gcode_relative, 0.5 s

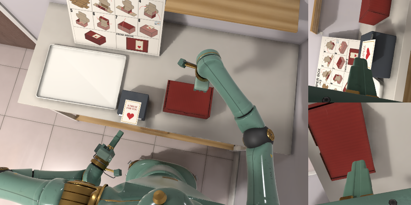R 533 -37 978, 0 0 -100, 100 3 0, 0. L 276 230 915, 93 -33 -17, -16 6 -99, 0. Base. Camera 217 68 1923, 21 5 -98, 21 -98 -1

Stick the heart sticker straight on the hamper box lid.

T1 G91 G1 X0.3 Y0.2 Z-0.2
T2 G91 G1 X37.9 Y-10.3 Z-33.8 A0.0 B0.0 C0.0 S25.9
